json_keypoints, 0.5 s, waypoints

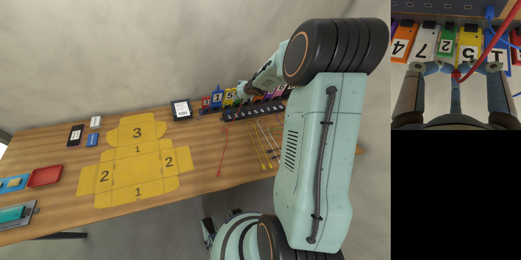R 620 -207 944, 65 -14 -75, 43 88 21, 9, tips 0 -12 131, 11 6 131, -11 6 132. Base. Camera 44 192 1509, 56 -14 -82, -24 -97 0
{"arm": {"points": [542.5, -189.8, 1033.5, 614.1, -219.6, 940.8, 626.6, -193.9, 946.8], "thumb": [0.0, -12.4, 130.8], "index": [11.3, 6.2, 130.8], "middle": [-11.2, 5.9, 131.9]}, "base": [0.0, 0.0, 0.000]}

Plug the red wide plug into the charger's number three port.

{"arm": {"points": [568.7, -182.8, 1022.0, 592.7, -233.5, 915.5, 603.7, -216.9, 912.0], "thumb": [0.0, -6.0, 126.4], "index": [1.8, 1.2, 124.4], "middle": [0.4, -0.7, 121.5]}, "base": [0.2, 0.2, 0.000]}
